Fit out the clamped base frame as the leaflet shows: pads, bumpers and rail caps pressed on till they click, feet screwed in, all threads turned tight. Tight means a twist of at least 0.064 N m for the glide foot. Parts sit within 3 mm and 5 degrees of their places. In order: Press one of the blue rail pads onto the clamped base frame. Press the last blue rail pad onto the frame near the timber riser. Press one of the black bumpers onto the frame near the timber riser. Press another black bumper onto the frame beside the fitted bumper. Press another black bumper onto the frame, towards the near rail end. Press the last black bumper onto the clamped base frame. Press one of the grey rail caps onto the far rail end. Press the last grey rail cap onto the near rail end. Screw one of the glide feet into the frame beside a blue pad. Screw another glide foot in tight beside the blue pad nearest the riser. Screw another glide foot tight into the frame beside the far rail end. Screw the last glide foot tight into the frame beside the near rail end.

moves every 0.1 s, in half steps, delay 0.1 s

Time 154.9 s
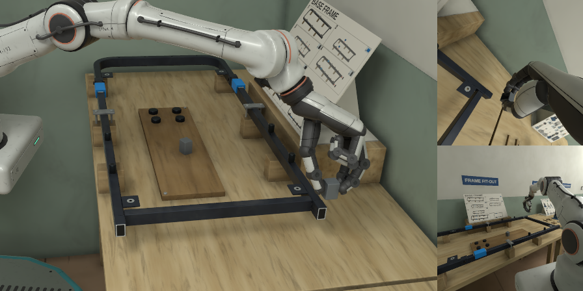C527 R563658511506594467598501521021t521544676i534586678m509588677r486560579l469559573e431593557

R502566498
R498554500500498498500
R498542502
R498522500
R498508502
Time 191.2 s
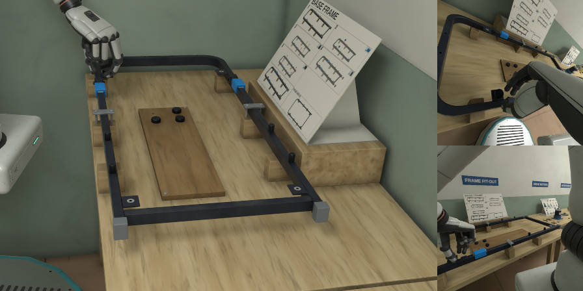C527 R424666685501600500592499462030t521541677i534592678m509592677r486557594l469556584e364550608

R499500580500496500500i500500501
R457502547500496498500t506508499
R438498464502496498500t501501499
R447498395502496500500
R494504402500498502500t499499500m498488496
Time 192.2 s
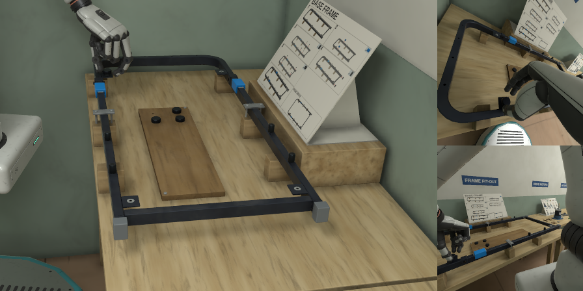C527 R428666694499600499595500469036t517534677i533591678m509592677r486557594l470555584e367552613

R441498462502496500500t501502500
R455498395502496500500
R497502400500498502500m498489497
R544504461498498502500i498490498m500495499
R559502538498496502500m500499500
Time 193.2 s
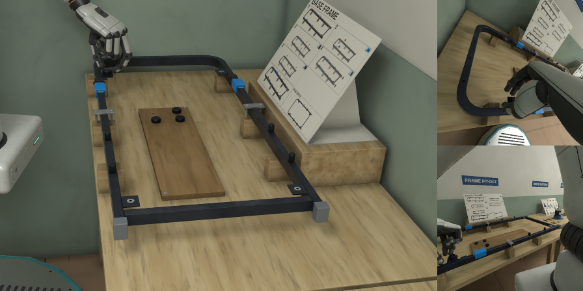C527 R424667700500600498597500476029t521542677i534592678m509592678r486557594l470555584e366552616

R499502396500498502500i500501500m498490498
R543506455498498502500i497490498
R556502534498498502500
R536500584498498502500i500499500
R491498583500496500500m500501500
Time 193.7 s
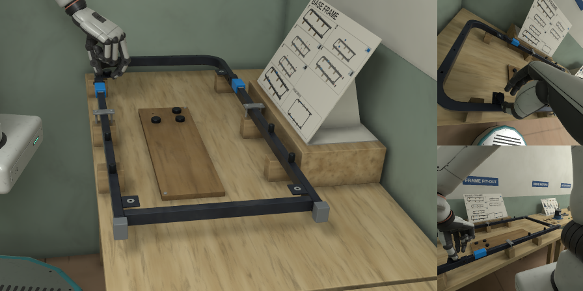C527 R427667688500600499598500480031t519539677i533592678m508592678r486557594l470555584e365549606

R453500551500496498500t506508499
R444498472502496498500t501502500
R463498396502496500500
R503502394500498502500m499490497
R543506449498498502500m500492498
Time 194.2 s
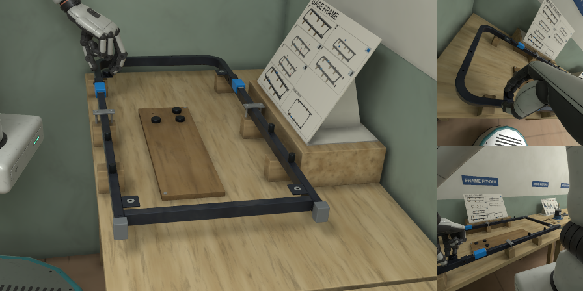C527 R421666695501600499599499485036t522541677i534592678m510604681r486557594l470555584e363549604

R554502533500496502500i499496499m500498500
R535500582498496500500m500501500
R491500581m500501500
R453500555500496498500t507508499i500501500
R444498478502496500500
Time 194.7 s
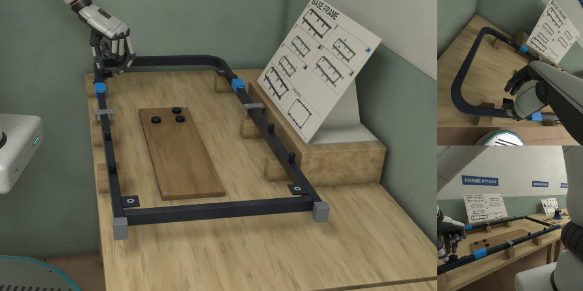C527 R427667698500600498599500488032t520539677i533591678m509592678r486557594l470555584e366551611

R463496398502496500500
R505502387500498502500
R544508443500500502500t499499500m498488497
R556512522498498502500i499498500m500498499
R535502582
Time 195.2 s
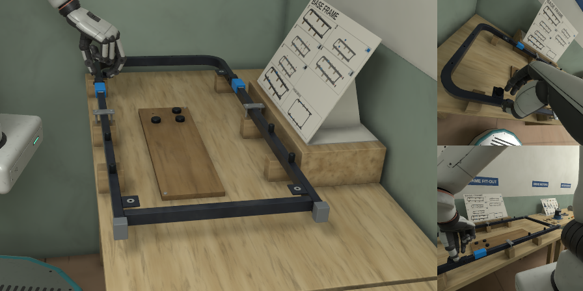C527 R424666685501600500600499493030t522541676i534593678m509592678r486557594l470555584e362548598

R489500583498498500500m500501500
R450498561500496498500t513506500
R456500503t505504500
R497498452t501501500
R520500443502500502500
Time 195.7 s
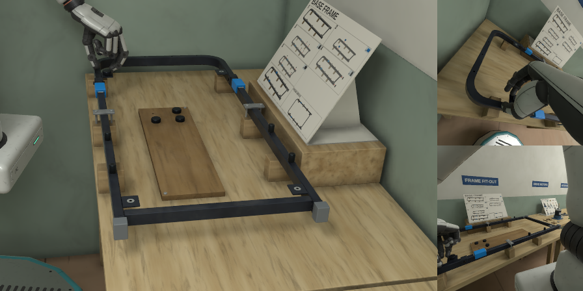C527 R421667699501600498600499496030t522541676i533592678m509593678r486557594l470555584e364550610

R512504461t499500500m499497500
hold
hold
hold
hold
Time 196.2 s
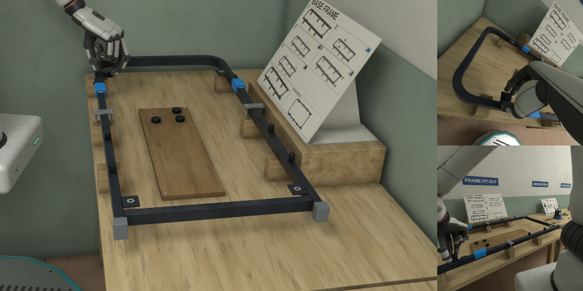C527 R424667692500600499600500496029t521541676i533592678m509592678r486557594l470555584e364549604

Rt500499500
R502500496
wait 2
Rm500499500
Rt500504500i500496500m500494499
hold
Rt500504500i500496500m500495500
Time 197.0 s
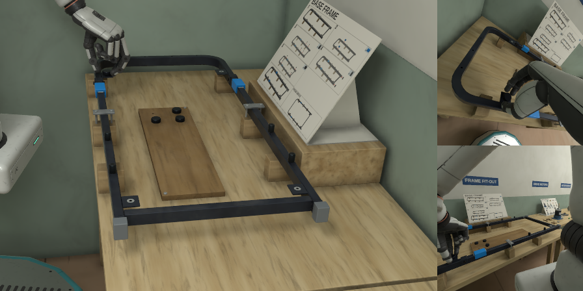C527 R424667692500600499600500496028t522541676i533591678m509590678r486557594l470555584e364549604

Rt500504500i500496500m500501500
Rt500504500i500501500m500501500
Rt500504500i500501500
Rt500505500
Rt500502500
Rt501511496i499494498m500495498r500500498l500500498
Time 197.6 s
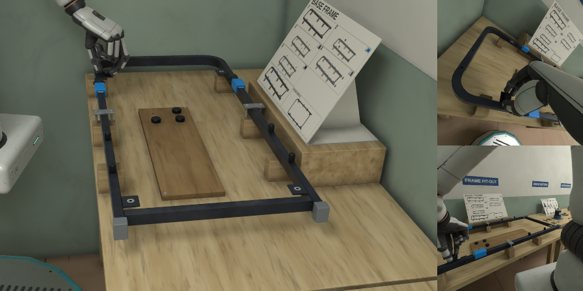C527 R424667692499600499600501496020t522547677i534589678m509589678r486557594l470555584e364549604

Rt502521493i498489497m499490496r500500496l501500496
Rt503529489i498486495m499486494r500500496
Ri498487496r500500496l501501496
R500500498500518498500i498487496r500500496l501501496
R502500498500544498500r500501496
R502500498500562500500r500501496l500501497
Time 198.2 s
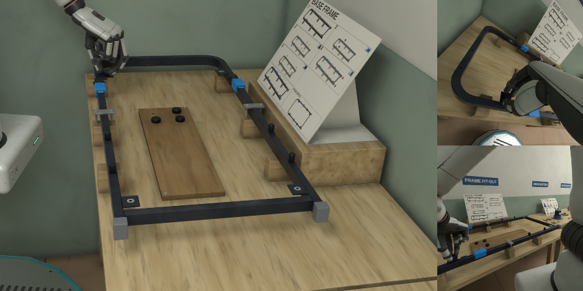C527 R424667692500600499600500491015t521549676i534586677m508586677r486557588l470556579e364549605

R502500498500568500500r500501496l500501497
R502498496498568500500
R500498494498568500500t511528490i498491496r499501497l500501497
R500498494498552500500
R500500494498524500500t515527491i497491497r499502498l500501498
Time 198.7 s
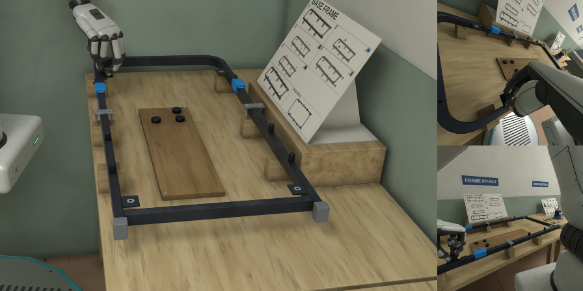C527 R424667692501600500577499436013t513550675i534583677m509586677r486558582l470558574e368555621

Rt516527490r500502498l500501499
R500498494500504502500t517527490
Rt518527490i497490497r500502499
Rt518526491
R500500496t509513497i498496499m500494498r500501500
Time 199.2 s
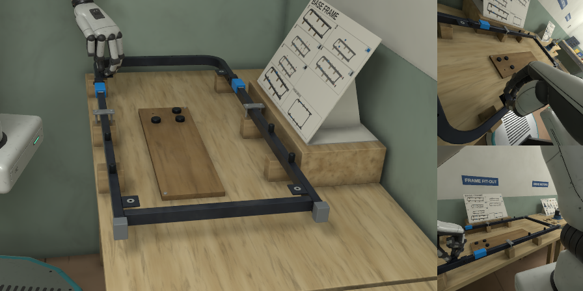C527 R424667692500600499570499429013t513551675i534583677m509586677r486560580l469559572e370556624

R502500498t499500500i500500499m500500501r500499500
Rt499499500i500501500m500501500
Rt500499500i500502500m500502500
Rt501499499i500502500m500502499
Rt501498500i500503500m500503500
Rt505492500i500508500m500506500r500497504l500499502
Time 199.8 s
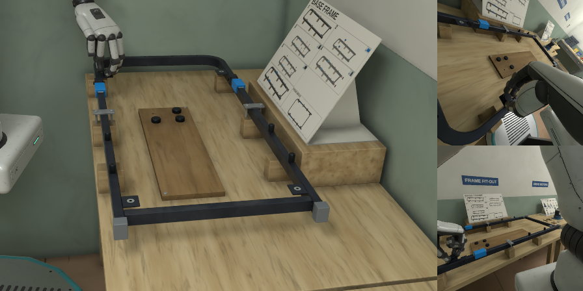C527 R425667692500600499569499428018t512548675i535585677m509588677r486560580l469559572e370557624

Rt508491501i499506501m500504501r500498509l501497508
Rt510491502r500500507l501498505
Rt505498501r500500504l502497505
Rr500500503l501498504
R500498500
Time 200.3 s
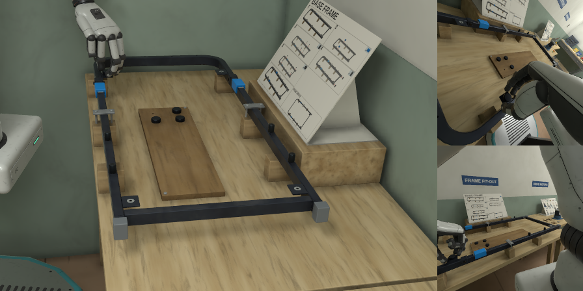C527 R425667692500600499569499428034t521538676i534593678m509593678r486558588l469557578e370557624

Rt500502500r500500503l500500503
Rt500501500r500500503
Rl500501502
Rr500500502
R500494498t500501500
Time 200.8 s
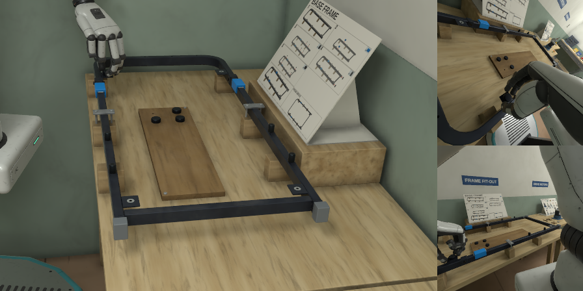C527 R425667693500600499569499428032t522540677i534593678m509593678r486558593l470555584e370557625

R502478496500498500500
R512462493500494500500
R535460484500486500500
R560468472500476500500
R576482465500470500500
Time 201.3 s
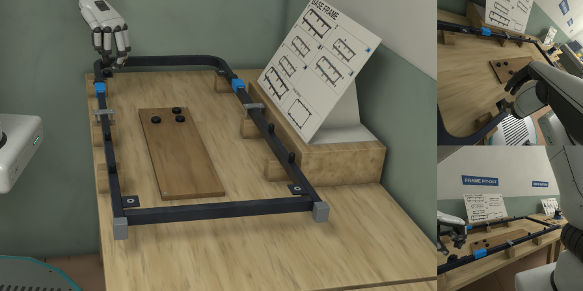C527 R430660690500600499575499433031t522541677i534593678m509593678r486557594l470556584e370555620

R586494462500466500500
R586504462502464498500
R586510460502464498500
R586514460502464498500
R588520460502464498500
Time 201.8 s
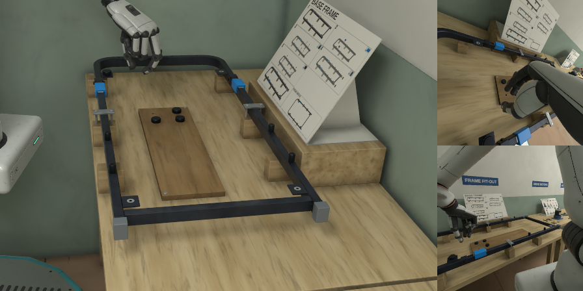C527 R453660681498600499592501461031t522541677i534593678m509593678r486557594l470556584e372551610

R586524460502466496500
R584530463500468496500
R572536467500470496500
R558540472502476498500
R535538482502486498500
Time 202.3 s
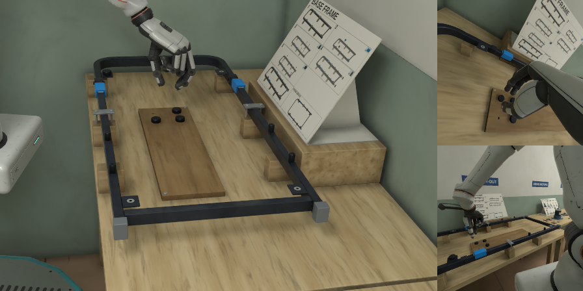C527 R476669671499600498600501492031t522541677i534593678m509593678r486558594l470556584e378552606

R513532491
R502518498
R498506498
R498500498502500498500
hold
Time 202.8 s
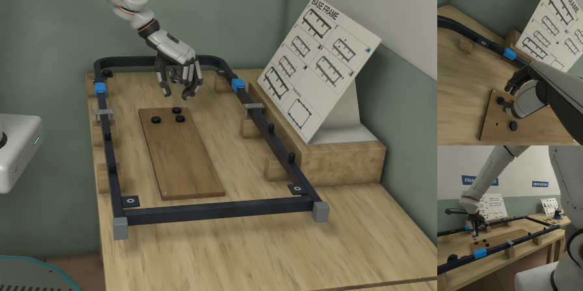C527 R479674670499600499600501496031t522541677i534593678m509593678r486558594l470556584e382553608

hold
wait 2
R500516496
R500534494498500500500
R500544494
R498542498
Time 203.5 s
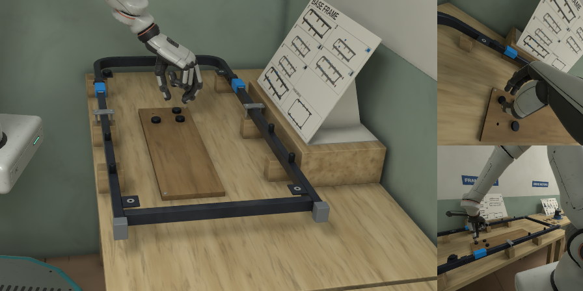C527 R479678669499600498600500496031t522541677i534593678m509593678r486558594l470556584e383554609

R498536498
R498524498
R498510498
R498506498
hold
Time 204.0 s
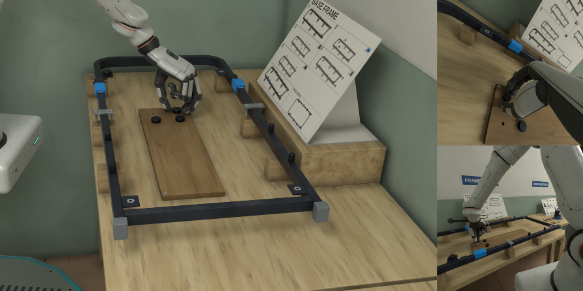C527 R479686669500600499600500496031t521541676i533592678m509593678r486557594l470556584e387556612

hold
R498502496t500504500i500496500m500495500
R498500496
Rt500505500i500495500m500495500
R500500498t500505500i500495500m500495500
Rt500505500i500495500m500495500
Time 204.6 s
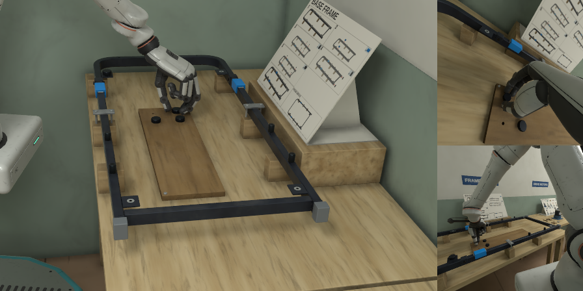C527 R479686669499600499600500496023t522543677i534588678m509588678r486557594l470556584e386556612

Rt500505500i500495500m500495500
Rt500503499i500499500m500499500
Rt500508498i499498499m500498499r500500498l500500498
Rt501512496i499496498m500496497r500500496l501500496
Rt501512496i499495498m500495497r500500496l501501496
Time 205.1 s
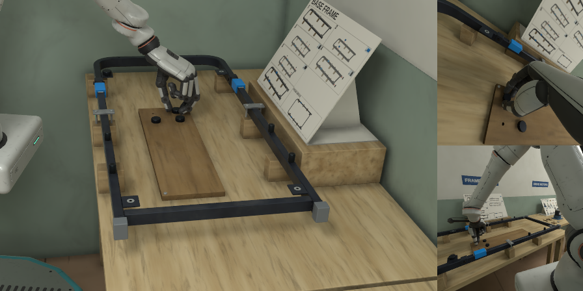C527 R479686669499600498600500496018t521545677i533585678m509585678r486558593l470556583e387556612

Rt501513497i499494499m500494498r499500496l501501496
Rt501512497i499494498r499500496l501501497
Rr500500496l501501497
R498496498r500501496l500501497
R498490498
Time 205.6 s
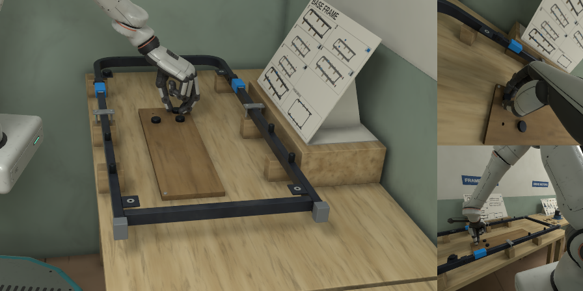C527 R479686669500600498600500496017t522546677i534585678m509584678r486557586l470557577e387556612

R498484498r500501496l500501497
R500476498
R502464500500498500500r500501497l500501497
R504452506500496500500
R518440525500490500500r499502498l500501499
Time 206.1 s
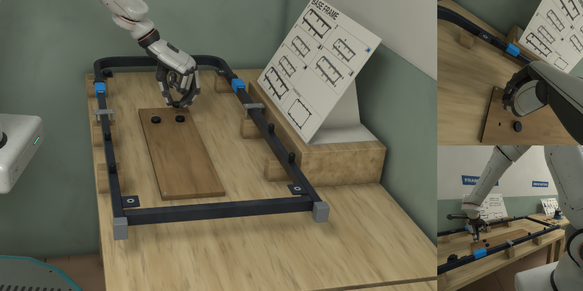C527 R480680669500600498600500497017t522546677i534585678m509584678r486559581l469559573e384554610

R533436544500484500500
R546442559500478500500
R557448570500474500500
R561454576502472500500
R561460578502472500500
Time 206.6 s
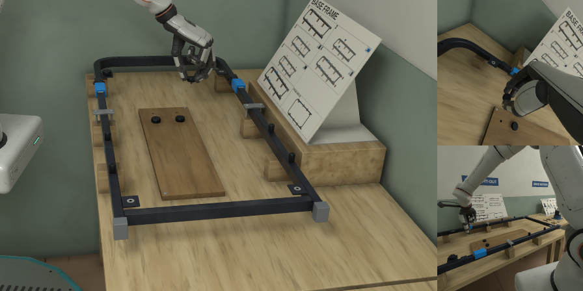C527 R491665684500600497599501516017t522546677i534585678m509584678r486560580l469560572e387556612

R563466580502472500500
R563474582504470498500
R561486576504472498500
R552498565504476498500
R535514544504484498500
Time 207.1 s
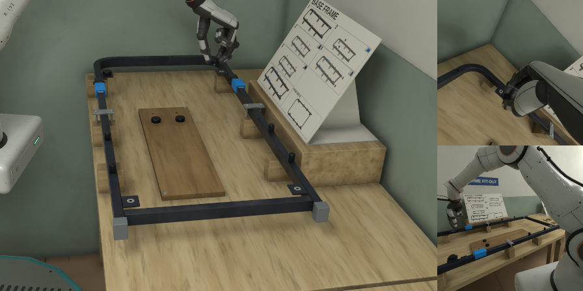C527 R508659707499600497591502542017t522546677i534585678m509584678r486560580l469560572e402568623

R515524519504494498500
R504518504
R500508500
hold
hold
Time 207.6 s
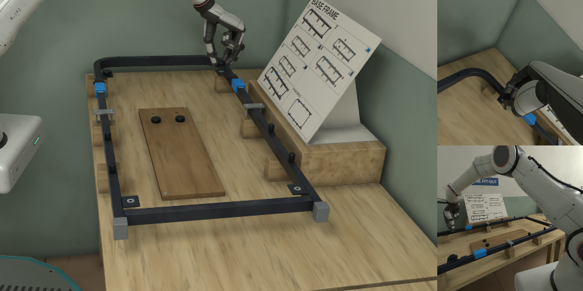C527 R511663711500600498589501546017t522546677i534585678m509584678r486560580l469560572e407575627

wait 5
R498496496
hold
hold
hold
R500504496500498500500
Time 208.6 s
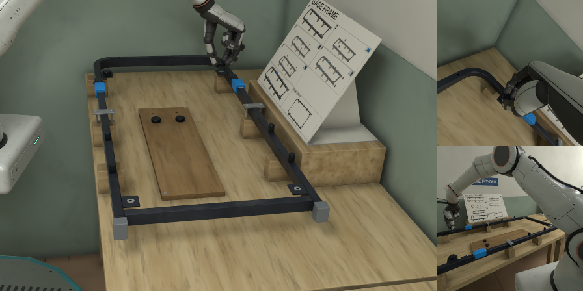C527 R511663711500600499589501546017t522546677i534585678m509584678r486560580l469560572e407574627

R501510492
R501514492
R498512496
hold
R498500498
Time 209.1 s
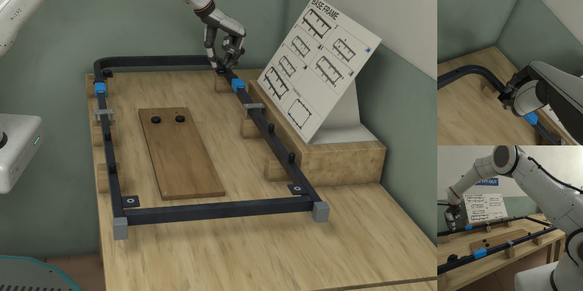C527 R512666710500600498588501547016t521547676i534586678m509584678r486560580l469560572e408575626

hold
hold
R498500498500522500500t501514496i498491497m500492496r500501499
R498502498500546500500t501515496i498490497
R498502498500556498500
R498502498500556498500
